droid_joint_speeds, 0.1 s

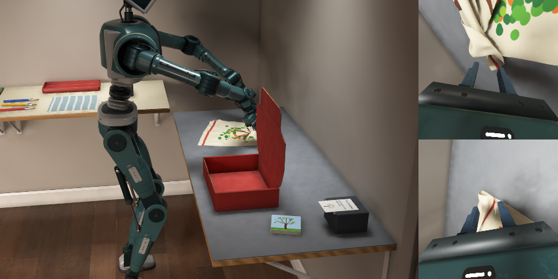R joints 72 26 -102 75 -134 51 -55, 613 -138 61, 53 1 -85, -69 -58 -44, 42. L joints 73 25 -103 73 47 -50 -56, 619 140 59, 53 1 -85, -69 58 -42, 42. Torso joints 458. Base. Camera 35 -2467 996, 13 92 -38, 99 -14 -1

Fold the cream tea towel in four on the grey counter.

[0.23, 0.52, 0.02, 0.92, 0.14, 0.41, 0.05, 0.62, 0.10, 0.40, 0.06, 0.72, -0.12, -0.29, 0.34, 0.62, 0.000, 0.000, 0.000, 0.00]
